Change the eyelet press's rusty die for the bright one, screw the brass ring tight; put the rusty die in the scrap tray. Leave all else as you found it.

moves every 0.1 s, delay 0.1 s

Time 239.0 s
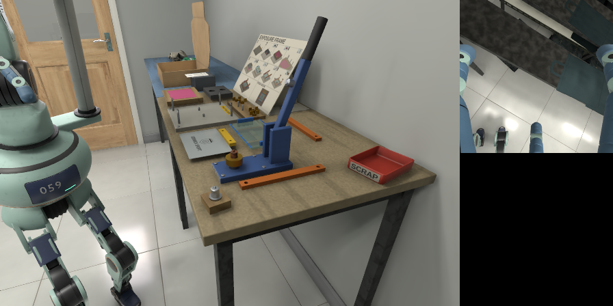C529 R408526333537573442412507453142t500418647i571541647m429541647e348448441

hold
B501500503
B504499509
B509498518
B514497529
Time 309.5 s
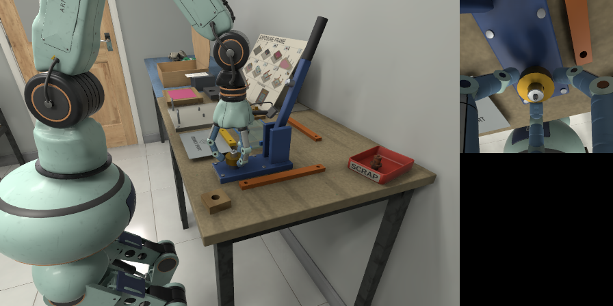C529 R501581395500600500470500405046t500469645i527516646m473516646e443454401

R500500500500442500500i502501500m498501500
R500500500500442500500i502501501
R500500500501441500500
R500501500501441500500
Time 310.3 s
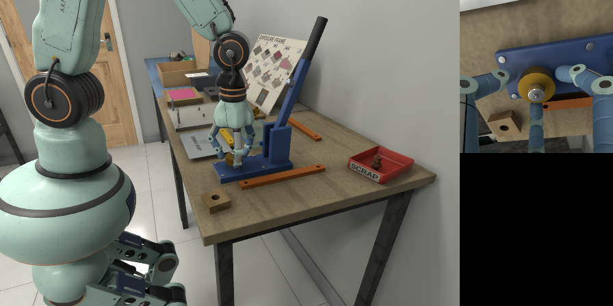C529 R501582395500600500599500487051t500467646i529517647m471517646e443455401

R500501500501441500500
R500501500500442500500
R500500500500442500500
R500500500501441500500
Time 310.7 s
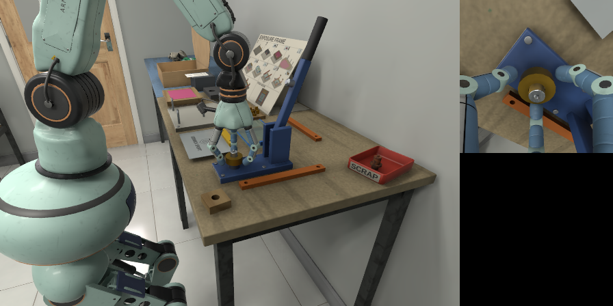C529 R501582395500600500580500560051t500467646i529517647m471517646e443455401

R500500500501441500500
R500501500500441500500
R500501500500441499500
R500500500501441500500
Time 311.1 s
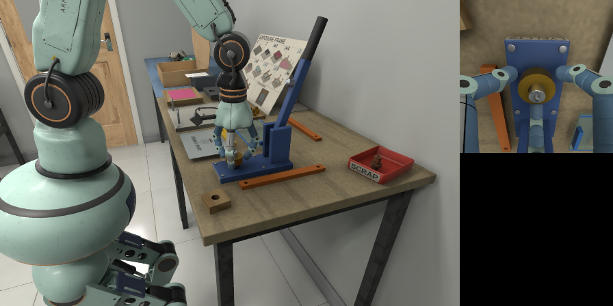C529 R501582395500600500495500600051t500467646i529517647m471517646e444455401

R500500500500441500500
R500501500500441500500
R500500500501441500500
R500500500501446500500
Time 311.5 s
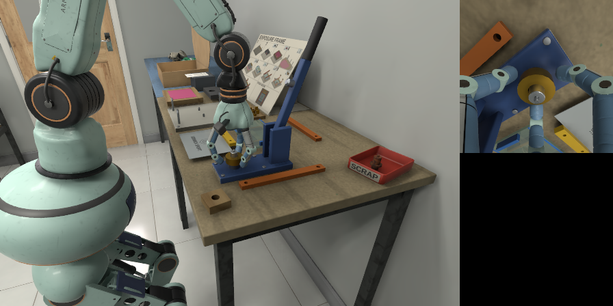C529 R501582395500600500420500560051t500467646i529517647m471517646e444455401

R500500500500465499500
hold
R500500500500498500500
hold
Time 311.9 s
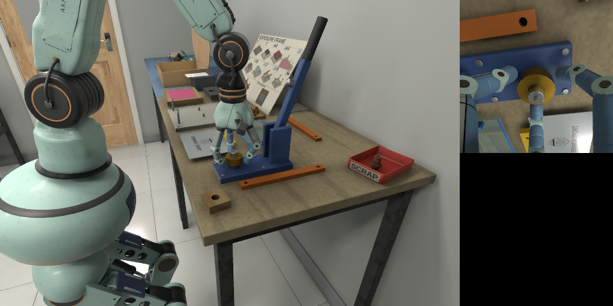C529 R501582395500600500405500532051t500467646i529517647m471517646e444455401

hold
Rt500504501i495497500m504498501
hold
Rt500504500m504498500
Rt500506500i495497500m505497500
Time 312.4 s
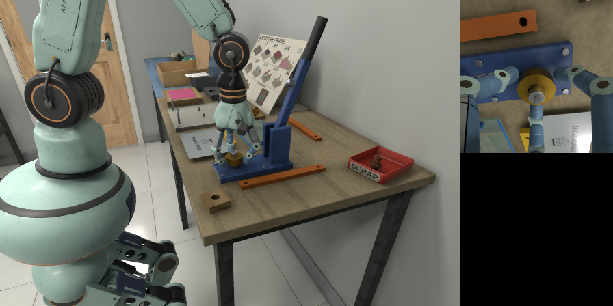C529 R501582395500600500405500532044t500470647i526515647m474515647e444455401

Rt500506500i495497500m505497500
Ri499499500m501499500
Rt500511495i485491493m514492493
Rt500522489i472483483m528484483
R499500500500504500500t500530482i462478472m537478472
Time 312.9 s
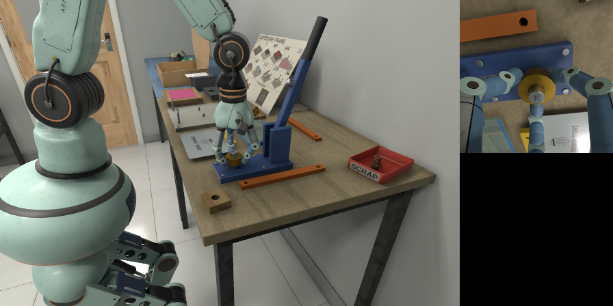C529 R501582395500600500405500532038t500473647i523514647m477514647e444455401

R500500500500525500500t500529484i463479474m536479475
R500499500500548500500
R500499500500557500500
R500499500499559500500
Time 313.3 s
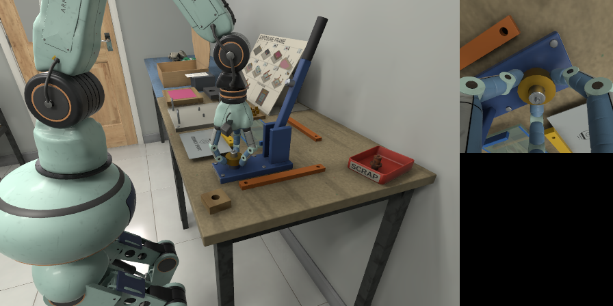C529 R501583395500600500431500572036t500475646i523513646m478514646e444455401

R500499500499560500500
R500499500500560500500
R500499500500561500500
R500499500500561500500
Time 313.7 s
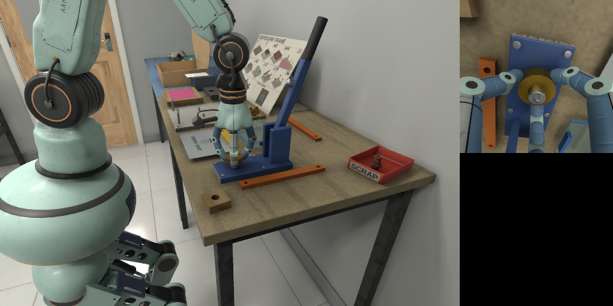C529 R501583395500600500524500597036t500475646i523513646m478514646e444455401

R500499500500560500500
R500499500499561500500
R500499500499560501500
R500499500500561500500
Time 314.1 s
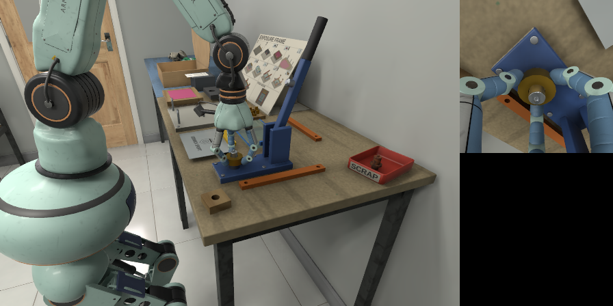C529 R501583395500600500591500542036t500475646i523513646m478514646e444455401

R500499500500560500500
R500499500500559500500
R500499500499560501500
R500499500499560501500
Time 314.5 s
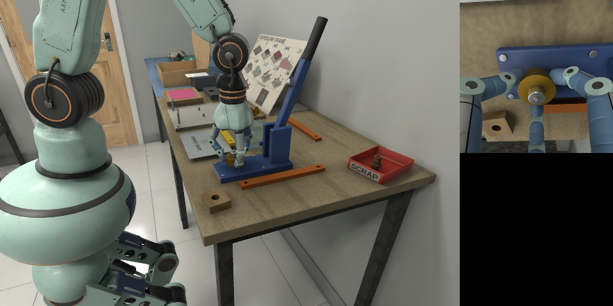C529 R501583396500600500590500456036t500475646i523513646m478514646e444455401

R500499500500561500500
R500499499500560500500
R500499499499561500500i463481474m535478475
R500499500499560500500
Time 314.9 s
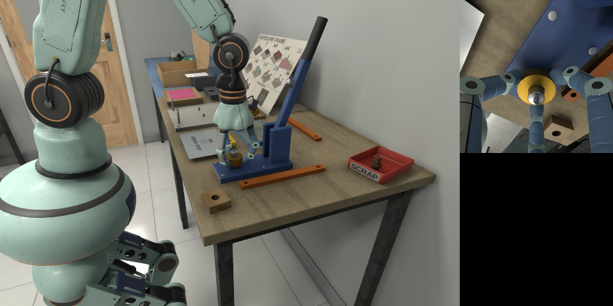C529 R501583396500600500522500402036t500474646i523513646m478513646e444455401

R500499500500561500500
R500499499500561500500
R500499500500559501500
R500499500500560501500
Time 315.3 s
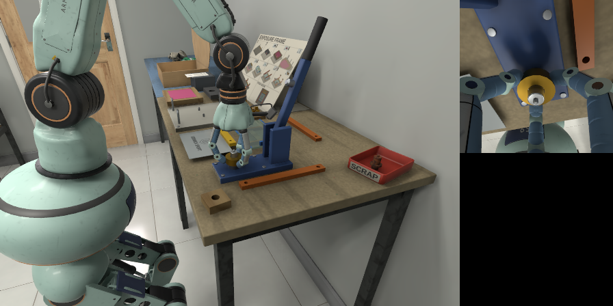C529 R501583395500600500446500416036t500474646i522514646m477513646e444455401

R499499500499561500500
R499499500499557500500
R499499500500536500500i465480475m536480475
hold
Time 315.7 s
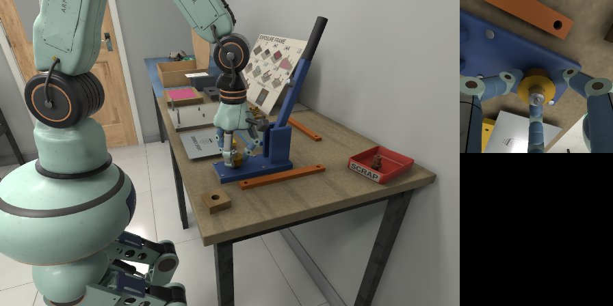C529 R501583395500600500401500486036t500474646i522514646m477513646e444455401

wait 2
Rt500515493i480489490m520489490
R500499500500497500500t500499500i499500500m501500500
R500499500500492500500t500498500i502501500m498501500
R500499500500484500500t500496500i503502500m497502500
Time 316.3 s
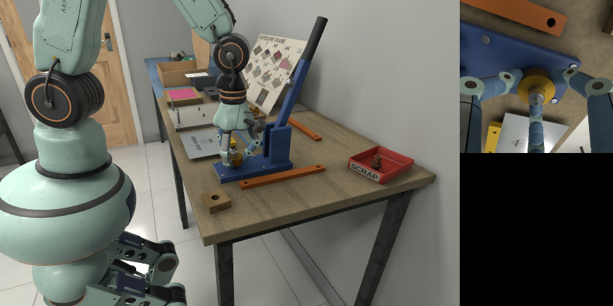C529 R501583395500600500401500485039t500473646i523514646m476513646e444455401

R500500500500467500500t500495500i505502500m496503500
R500500500500450500500t500494500i506502500m496503500
R500500500500443500500t500497500i504501500
R500500500501442500500m499501500
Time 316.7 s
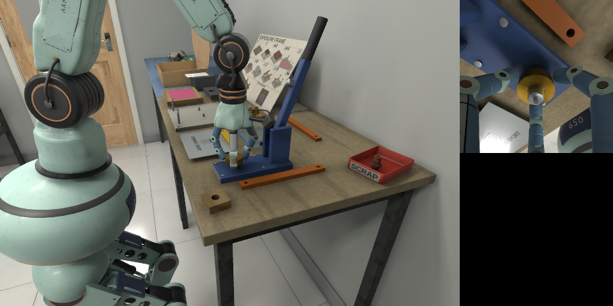C529 R501583395500600500424500434049t500467646i528516646m471516646e444455401

R500500500501441500500
R500500500501442500500
R500500500500441500500
R500500500500442500500
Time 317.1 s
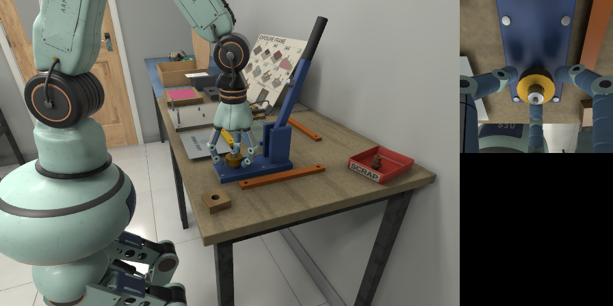C529 R501583395500600500502500400051t500466646i529517646m471517646e444455401

R500500500501441500500
R500500500501442500500
R500500500501442500500
R500500500500441500500
